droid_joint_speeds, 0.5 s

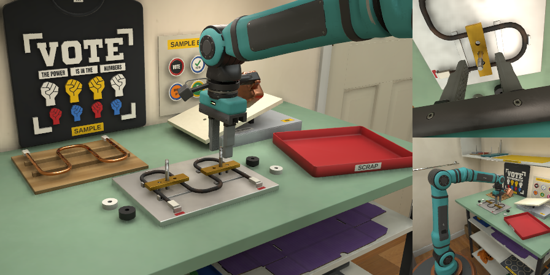R joints -4 3 103 0 73 93, 680 41 74, 0 0 -100, 100 1 0, 40. Camera -69 590 432, 78 -53 -34, -56 -83 2

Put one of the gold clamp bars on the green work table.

[0.00, 0.02, 0.06, 0.00, -0.08, 0.00, 0.64]
